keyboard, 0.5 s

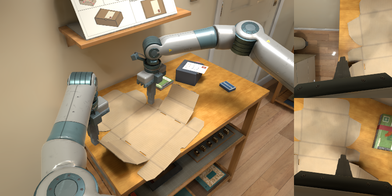R -1 618 760, -4 100 4, 68 0 74, 0. L -209 615 533, -5 100 4, 68 0 74, 0. Base. Camera 668, -2 62 78, 100 3 0

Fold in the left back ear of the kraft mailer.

R> a9 f27 s14 L> d1 f29 s1
